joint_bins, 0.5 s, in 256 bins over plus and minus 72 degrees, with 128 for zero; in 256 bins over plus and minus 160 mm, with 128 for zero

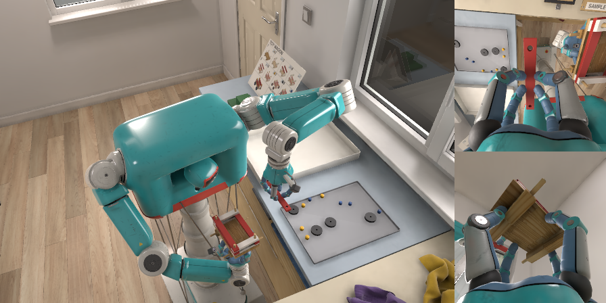R joints 43 1 -65 58 39 104 118, 384 0 303, -1 0 100, 100 0 1, 93, tips 0 -53 123, 39 0 123, 0 53 123, -41 0 124. L joints 110 60 -74 112 -61 94 27, 369 155 396, 1 0 -100, 65 -76 1, 22, tips 0 17 122, 18 0 123, 0 -18 122, -17 0 122. Torso joints 473. Base. Camera 919 -254 1203, -66 31 -68, 48 88 -6

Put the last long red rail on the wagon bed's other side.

128 128 128 128 128 128 128 159 128 128 128 128 128 128 128 129 128 128 128 128 136 94 123 103 126 123 142 14 128 128 128 128 128 128 128 128 128 128 128 128 128 128 128 128
